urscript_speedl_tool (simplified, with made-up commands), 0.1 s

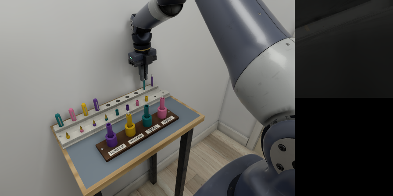R -27 373 696, 0 100 0, 79 0 62, 6. Base. Camera 434, -2 57 82, 100 3 0

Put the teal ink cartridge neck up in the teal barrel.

speedl(in_tool([0.001, -0.001, -0.100, -0.01, -0.02, 0.00]), a=5)
rq_move(240)
set_base([0.000, 0.000, 0.00])
